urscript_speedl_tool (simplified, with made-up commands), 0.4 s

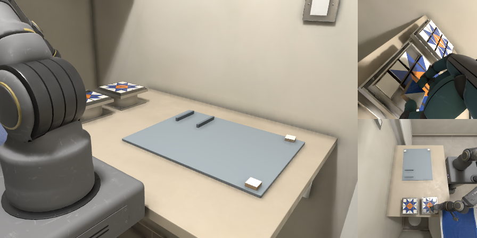R -342 267 872, 0 100 0, 62 0 78, 12, tips 14 22 91, 14 56 92, 5 37 53. Base. Camera 346, 1 36 93, 100 -3 0

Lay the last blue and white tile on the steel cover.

speedl(in_tool([-0.002, -0.002, 0.031, 0.00, 0.00, 0.02]), a=5)
rq_move(255)
set_thumb([0.000, 0.000, 0.000])
set_index([0.000, 0.000, 0.000])
set_middle([0.000, 0.000, 0.000])
set_base([0.000, 0.000, 0.000])
